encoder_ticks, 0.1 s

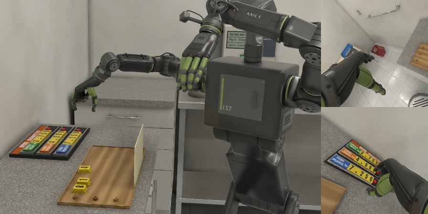R joints 95 134 -87 116 64 -70 46, 167 -659 156, 2 0 -100, 47 -88 1, 41, tips 15 8 125, 15 85 125, 6 44 74, -10 40 66, -21 39 59. L joints 128 17 -83 95 91 -97 79, 425 -8 403, 0 0 -100, -100 0 0, 96, tips 15 12 123, 21 -106 124, 4 -106 125, -13 -107 122, -28 -104 102. Torso joints 443. Base. Camera 1495 594 671, -80 -53 -27, -56 83 3
3133,3578,1054,3367,2772,1253,2577,41,15,8,125,15,85,125,6,44,74,-10,40,66,-21,39,59,3501,2236,1106,3131,3088,941,2945,96,15,12,123,21,-106,124,4,-106,125,-13,-107,122,-28,-104,102,443,0,0,2048

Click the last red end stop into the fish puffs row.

3122,3560,1108,3424,2787,1188,2630,41,15,8,125,15,85,126,7,44,74,-10,40,65,-21,39,59,3499,2236,1104,3135,3087,942,2948,96,15,12,123,21,-106,124,4,-106,125,-13,-107,122,-28,-104,102,445,0,0,2048
